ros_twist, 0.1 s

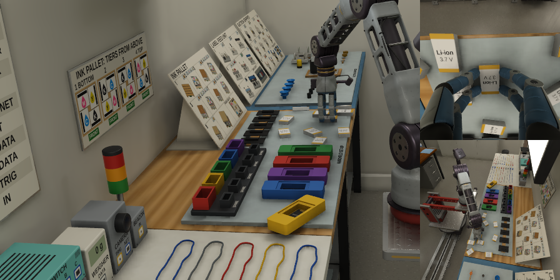R 605 -488 831, 0 0 -100, 1 100 0, 32, tips 18 -24 146, 18 23 147, -18 24 146, -18 -24 147. Base. Camera 406 1586 1506, 28 -90 -33, -96 -26 -11

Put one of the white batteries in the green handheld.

twist: {linear: {x: -0.001, y: 0.005, z: 0.039}, angular: {x: 0.00, y: 0.00, z: 0.00}}
gripper: {position: 0.017}
thumb: {thumb_x: 0.000, thumb_y: 0.000, thumb_z: 0.000}
index: {index_x: 0.000, index_y: 0.000, index_z: 0.000}
middle: {middle_x: 0.000, middle_y: 0.000, middle_z: 0.000}
ring: {ring_x: 0.000, ring_y: 0.000, ring_z: 0.000}
cmd_vel: {linear: {x: 0.000, y: 0.000}, angular: {z: 0.00}}
